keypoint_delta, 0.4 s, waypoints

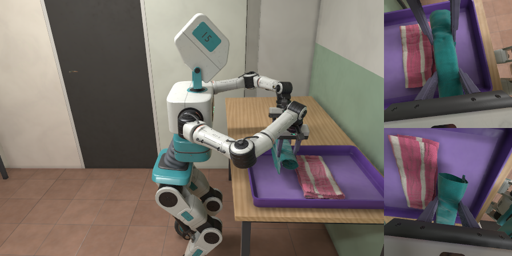R 395 683 1124, 3 95 31, -99 0 11, 58. L 406 682 1239, -5 95 -30, -99 -2 11, 61. Base. Camera 813, -2 43 90, 100 5 0

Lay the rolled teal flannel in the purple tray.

R506498450496500498505501496 L505499450508500497500497499 B500500500
